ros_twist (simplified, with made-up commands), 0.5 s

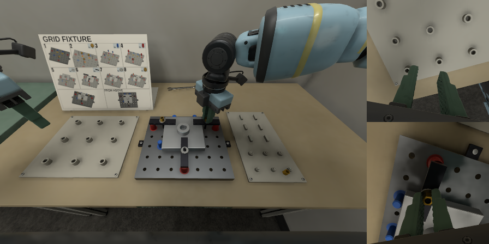R 515 -85 74, -1 0 -100, -86 -50 1, 13. L 426 365 159, 0 0 -100, -51 -86 0, 29. Base. Head 0 48. Camera 215 0 384, 67 0 -74, 0 -100 0

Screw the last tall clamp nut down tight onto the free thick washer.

right_twist: {linear: {x: 0.001, y: -0.001, z: 0.001}, angular: {x: 0.01, y: 0.00, z: 0.00}}
right_gripper: {position: 0.026}
left_twist: {linear: {x: 0.000, y: 0.000, z: 0.000}, angular: {x: 0.00, y: 0.00, z: 0.00}}
left_gripper: {position: 0.029}
cmd_vel: {linear: {x: 0.000, y: 0.000}, angular: {z: 0.000}}
head: {pan: 0.00, tilt: 0.00}
